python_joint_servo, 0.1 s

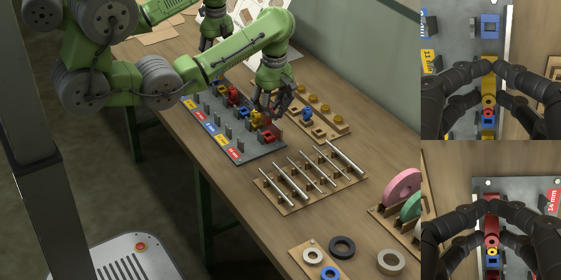R joints 2 -27 86 48 128 137 -54, 470 -213 119, 0 0 -100, -100 0 0, 0, tips 18 -8 146, 18 5 146, -18 15 146, -18 -14 146. L joints -17 -16 69 59 120 147 -43, 471 80 119, 1 0 -100, 100 0 1, 0, tips 18 8 145, 18 -7 145, -18 -16 146, -18 12 147. Torso joints 782. Base. Camera -182 -1154 1001, 34 68 -65, 88 -48 -4
right.servo_j([0.040, -0.467, 1.502, 0.839, 2.242, 2.387, -0.945])
right.gripper.move(0.000)
right.move_thumb(0.018, -0.008, 0.146)
right.move_index(0.018, 0.005, 0.146)
right.move_middle(-0.018, 0.015, 0.146)
right.move_ring(-0.018, -0.014, 0.146)
left.servo_j([-0.292, -0.275, 1.210, 1.031, 2.103, 2.567, -0.747])
left.gripper.move(0.000)
left.move_thumb(0.018, 0.008, 0.145)
left.move_index(0.018, -0.007, 0.145)
left.move_middle(-0.018, -0.016, 0.146)
left.move_ring(-0.018, 0.012, 0.147)
torso.move(0.782)
base.move(0.000, 0.000, 0.000)

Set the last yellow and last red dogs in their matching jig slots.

right.servo_j([0.042, -0.458, 1.437, 0.858, 2.277, 2.334, -0.910])
right.move_thumb(0.018, -0.005, 0.145)
right.move_index(0.018, 0.000, 0.144)
right.move_middle(-0.018, 0.010, 0.145)
right.move_ring(-0.018, -0.008, 0.145)
left.servo_j([-0.291, -0.265, 1.126, 1.071, 2.156, 2.502, -0.696])
left.move_thumb(0.018, -0.001, 0.141)
left.move_index(0.018, 0.005, 0.139)
left.move_middle(-0.018, 0.001, 0.139)
left.move_ring(-0.018, -0.005, 0.139)
